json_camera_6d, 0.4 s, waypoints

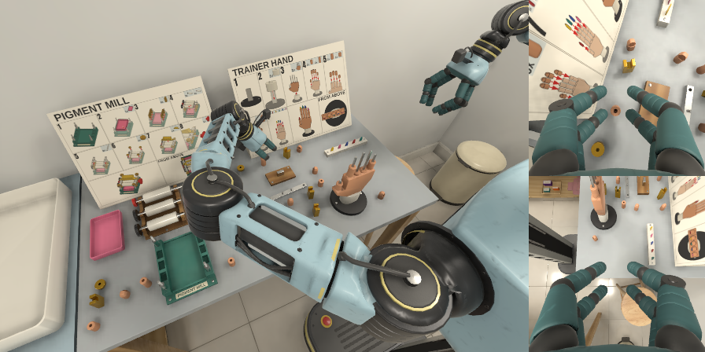R 459 -193 692, -43 70 57, -40 -71 58, 26, tips 18 -21 131, 19 21 131, -19 21 131, -19 -21 131. L 5 -89 837, 43 27 86, 62 60 -50, 25, tips 19 21 131, 19 -21 131, -19 -21 131, -19 20 131. Base. Camera 676, -3 -62 -79
{"right": {"position": [0.459, -0.193, 0.692], "rotation": [-0.812, -0.023, -0.583, -0.395, -0.713, 0.579], "gripper": 0.026, "thumb": [0.018, -0.021, 0.131], "index": [0.019, 0.021, 0.131], "middle": [-0.019, 0.021, 0.131], "ring": [-0.019, -0.021, 0.131]}, "left": {"position": [0.005, -0.089, 0.837], "rotation": [0.652, -0.752, -0.095, 0.621, 0.602, -0.502], "gripper": 0.025, "thumb": [0.019, 0.021, 0.131], "index": [0.019, -0.021, 0.131], "middle": [-0.019, -0.021, 0.131], "ring": [-0.019, 0.020, 0.131]}, "base": [0.000, 0.000, 0.000]}

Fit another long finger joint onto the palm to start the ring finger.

{"right": {"position": [0.458, -0.193, 0.691], "rotation": [-0.813, -0.022, -0.582, -0.395, -0.714, 0.579], "gripper": 0.026, "thumb": [0.018, -0.021, 0.131], "index": [0.019, 0.021, 0.131], "middle": [-0.019, 0.021, 0.131], "ring": [-0.019, -0.021, 0.131]}, "left": {"position": [0.006, -0.071, 0.865], "rotation": [0.652, -0.752, -0.095, 0.621, 0.602, -0.502], "gripper": 0.026, "thumb": [0.019, 0.021, 0.131], "index": [0.019, -0.021, 0.131], "middle": [-0.019, -0.021, 0.131], "ring": [-0.019, 0.021, 0.131]}, "base": [0.000, 0.000, 0.000]}
